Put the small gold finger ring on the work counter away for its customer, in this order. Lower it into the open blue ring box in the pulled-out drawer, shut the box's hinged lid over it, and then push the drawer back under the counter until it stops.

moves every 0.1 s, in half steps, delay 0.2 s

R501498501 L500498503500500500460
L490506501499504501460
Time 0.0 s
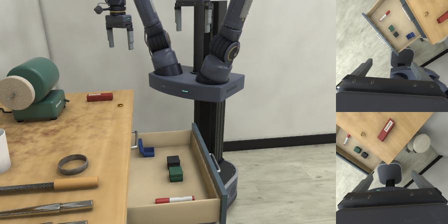C523 R449546532500600500422500563110e459475609 L521528494500600500422500563110e584474541

L473518497498510504460
R500500503 L452532495497518505500
L433546491495524507460
L418554490495528510460
L414556488495530512463
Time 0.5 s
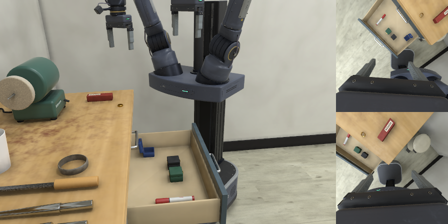C523 R449546532500600500422500563110e459475609 L513533493497600499429499570086e581474539

L414558488494532514500
L413560487492532512500
L411560488494530511500
L411558488494530511500
L414556488492530512500
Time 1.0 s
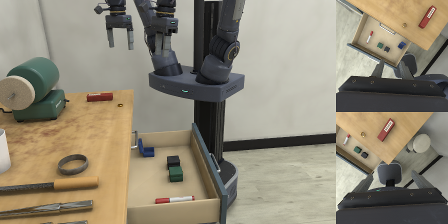C523 R449546532500600500422500563110e459475609 L490549489487599496452497588042e567476529

L414556488494532514500
L414562488495532512500
L420564489494528511500
L427566490495524510500
L437566492495518507500
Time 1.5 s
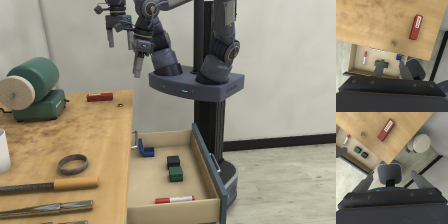C523 R449547532500600500422500563110e459475609 L467566485476597497479498598042e551482518

L454560493497512505500
L473542497498506504500
L489526499
L497508500499500501500
hold
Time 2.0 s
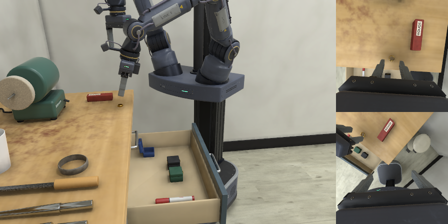C523 R449547532500600500422500563110e460475609 L454581483471596498491499600042e538492510

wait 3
L503498503
hold
L503498503
hold
hold
L501502501500500500494
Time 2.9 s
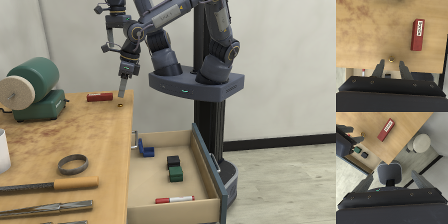C523 R449547532500600500422500563110e460475609 L454581483471596498491500600042e538492510

L496516501
L492532500
L492536500
L492532500
L493526501
L496520501
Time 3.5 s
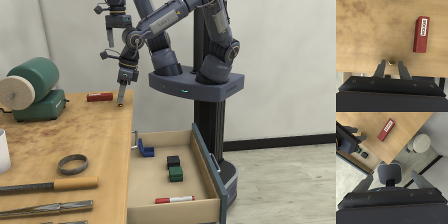C523 R449547532500600500422500563110e460475609 L452588483471596498491500600036e535494508

L499510501
hold
L500500503499500501480
hold
hold
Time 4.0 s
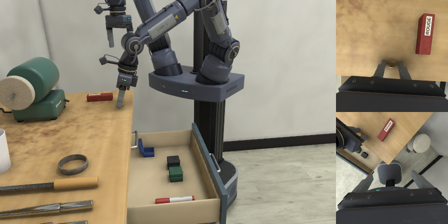C523 R449547532500600500422500563110e460475609 L451591483471596497491500600036e533497507

hold
L501500499
hold
hold
L501500501500500500493
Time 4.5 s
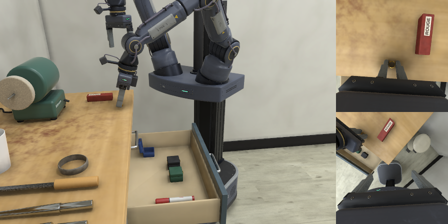C523 R449547532500600500422500563110e459475609 L451591483471596497491500600021e533496507

L501500501500500500504
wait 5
L506478500500500497500
L511452503
L525430518500500494500
L539428538500502492500
L555454561500502492500
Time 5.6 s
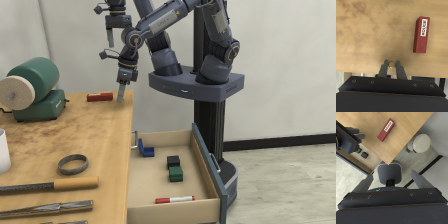C523 R449547532500600500422500563110e460475609 L453585484472596497491500600021e534494508

L565490576500500492500
L567526580502500490500
L560552575501502489500
L546578561501502489500
L533592543502500490500
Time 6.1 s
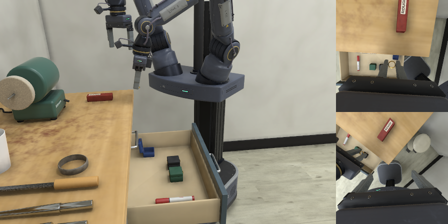C523 R449546532500600500422500563110e459475609 L468581501480598498492500600021e545484518

L520604528502500490500
L512608516500502492500
L504608507499502493500
L501610504500500494500
L499610501500500494500
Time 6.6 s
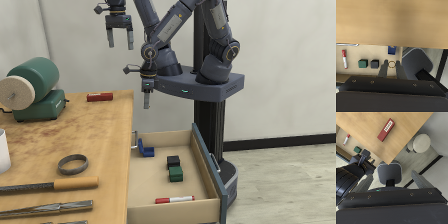C523 R449547532500600500422500563110e459475609 L474608510489599499493500600021e533489516

L497604500
L499592501
L499568501
L500544500500500500500
L500524500
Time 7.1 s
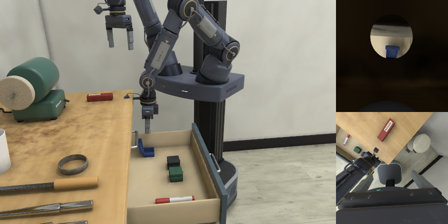C523 R449547532500600500422500563110e460475609 L473636510493600500493500600021e514506512

hold
hold
L501498501
hold
L501502501
L501518501
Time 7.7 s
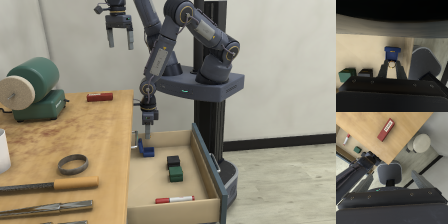C523 R449547532500600500422500563110e460475609 L473640510493600500493500600021e510511512

L501536499
L501550499
L503552500
L501544501
L501532501
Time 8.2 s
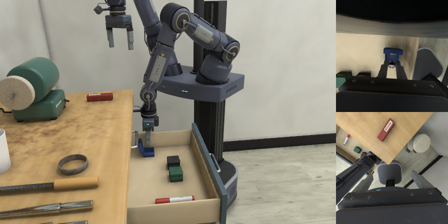C523 R449547532500600500422500563110e459475609 L473649510493600500493500600021e507516511

L501524501
L500522500
L501522501
L501520501500500500510
L501510501500500500504
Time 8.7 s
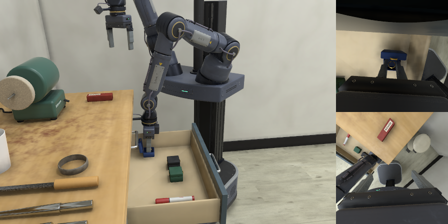C523 R449547532500600500422500563110e460475609 L473658510493600500493500600021e503524511

L501502499
hold
hold
hold
hold
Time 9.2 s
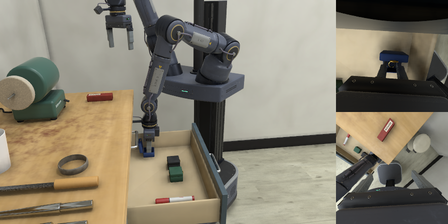C523 R449547532500600500422500563110e460475609 L473660509493600500493500600024e502527510

hold
L501498501500500500494
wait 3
L501490501
L501474501
L500458500498500504506
L500450500498500513500
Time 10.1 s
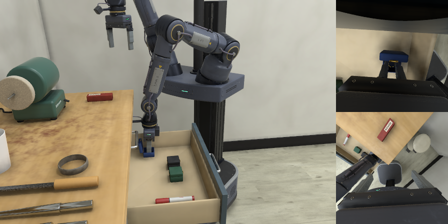C523 R449547532500600500422500563110e460475609 L473659510493600500493500600018e502526510

L499446501497500524500
L493440501498500534500
L484442501500500535500
L472456498498500534500
L458476498498500531500
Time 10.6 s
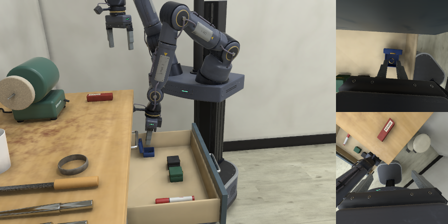C523 R449547532500600500422500563110e460475609 L472646510477597498493500600024e507513513

L448490499498500531500e484514506
L449504497498500528500e474526507
L456518499499500520500e471536504
L467532500499500511500e472544498
L479542500e475548496
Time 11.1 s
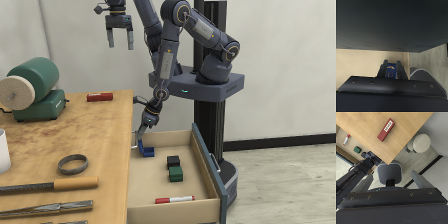C523 R449547532500600500422500563110e459475609 L461640509450587497493500600024e506513514

L493534501
L504514502
L513498502
L517492501
L517492501
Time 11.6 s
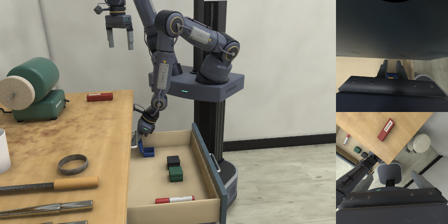C523 R449547532500600500422500563110e460475609 L456648509446584497493500600024e501522514

L517492501
L518490502
L518490502
L518492502
L521494503
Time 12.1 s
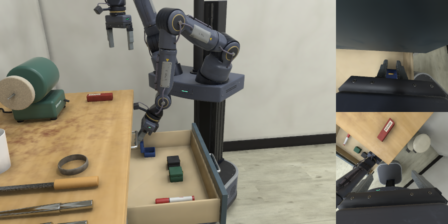C523 R449547532500600500422500563110e460475609 L461646509446584496493500600024e503519513

L525494501
L528496502
L532500503
L535508503
L535518503
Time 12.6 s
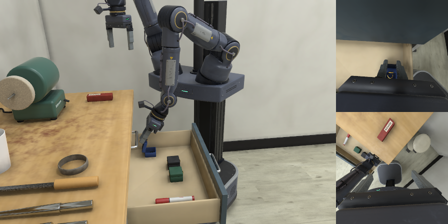C523 R449547532500600500422500563110e459475609 L467645509446584496493500600024e505517513

L531526502
L525528501
L517526504
L511518503
hold
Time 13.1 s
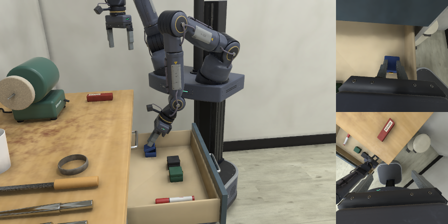C523 R449547532500600500422500563110e459475609 L475650510446584496493500600024e504522510

L503502500
hold
hold
L507480502500500500516
L513454502e516456509
L518424502
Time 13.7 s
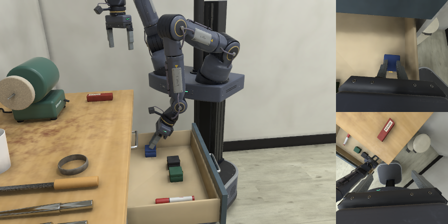C523 R449547532500600500422500563110e459475609 L476652510446584496493500600024e504525509

L524406503
L534398499499498501500
L544406492
L564424478
L583446463501498501500e608452473
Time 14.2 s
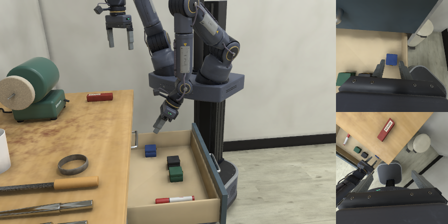C523 R449546532500600500422500563110e460475609 L483630510445583495493501600040e515505512

L592474455e597478464
L598492450e589496461
L599500449e584504465
L596502449500498503500e574506471
L596502449e565506479
